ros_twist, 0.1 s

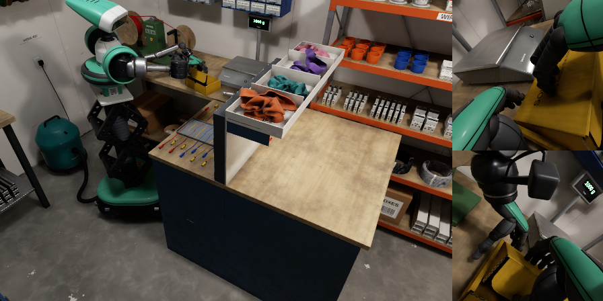R 563 40 975, 27 7 -96, 93 23 28, 58, tips 15 10 124, 21 82 125, 4 83 125, -13 82 121, -27 85 109. L 616 104 920, -12 -22 -97, -87 49 -1, 96, tips 15 13 123, 21 -106 124, 4 -106 126, -13 -106 122, -28 -103 103. Base. Camera -347 -1875 1982, 41 66 -63, 86 -52 1

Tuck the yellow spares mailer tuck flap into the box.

right_twist: {linear: {x: -0.024, y: -0.008, z: -0.032}, angular: {x: -0.04, y: 0.12, z: 0.01}}
right_gripper: {position: 0.054}
right_thumb: {thumb_x: 0.000, thumb_y: 0.000, thumb_z: 0.000}
right_index: {index_x: 0.000, index_y: 0.000, index_z: 0.000}
right_middle: {middle_x: 0.000, middle_y: 0.000, middle_z: 0.000}
right_ring: {ring_x: 0.000, ring_y: 0.000, ring_z: 0.000}
right_little: {little_x: 0.000, little_y: 0.000, little_z: 0.000}
left_twist: {linear: {x: 0.000, y: 0.000, z: 0.000}, angular: {x: 0.00, y: 0.00, z: 0.00}}
left_gripper: {position: 0.096}
left_thumb: {thumb_x: 0.000, thumb_y: 0.000, thumb_z: 0.000}
left_index: {index_x: 0.000, index_y: 0.000, index_z: 0.000}
left_middle: {middle_x: 0.000, middle_y: 0.000, middle_z: 0.000}
left_ring: {ring_x: 0.000, ring_y: 0.000, ring_z: 0.000}
left_little: {little_x: 0.000, little_y: 0.000, little_z: 0.000}
cmd_vel: {linear: {x: 0.000, y: 0.000}, angular: {z: 0.00}}
